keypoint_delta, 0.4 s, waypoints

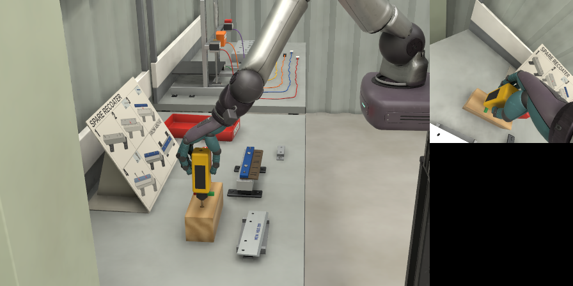R -53 574 1192, 0 100 0, -99 0 13, 43, tips 15 17 124, 21 74 125, 4 76 125, -12 77 122, -28 73 109. Base. Camera 752, -1 39 92, 100 3 0

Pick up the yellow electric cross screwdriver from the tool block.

R501500500482500503517500498t500502500i500498500m500493500r500491500l500495500 B500500500
